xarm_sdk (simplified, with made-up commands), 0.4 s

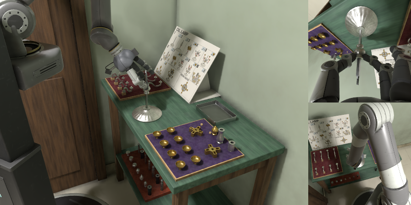R 440 -248 161, 23 -55 -80, 91 42 -2, 16, tips 0 -22 175, 30 94 176, 0 18 177, -30 94 176. Base. Camera -516 -772 712, 77 38 -51, 44 -90 -1
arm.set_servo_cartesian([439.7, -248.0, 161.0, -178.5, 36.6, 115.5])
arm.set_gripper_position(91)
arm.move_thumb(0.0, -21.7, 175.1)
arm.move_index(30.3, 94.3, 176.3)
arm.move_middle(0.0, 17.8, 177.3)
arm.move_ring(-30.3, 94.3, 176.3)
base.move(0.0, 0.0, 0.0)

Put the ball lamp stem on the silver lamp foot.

arm.set_servo_cartesian([439.9, -248.0, 151.0, -178.5, 36.6, 115.6])
arm.set_gripper_position(7)
arm.move_thumb(0.0, -9.6, 170.6)
arm.move_index(30.3, 93.9, 176.5)
arm.move_middle(0.0, -0.8, 169.5)
arm.move_ring(-30.3, 94.0, 176.4)
base.move(0.3, 0.0, 0.0)
